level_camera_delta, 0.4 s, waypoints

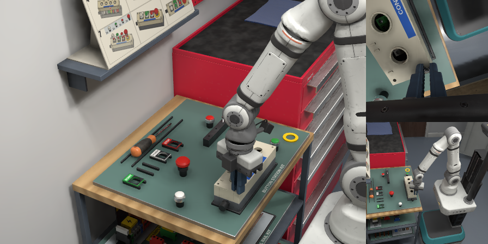R 111 911 1107, -1 100 1, 66 1 -75, 8. Base. Camera 1799, -2 54 84, 100 3 0

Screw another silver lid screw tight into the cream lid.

R499500500500581501492 B500500500
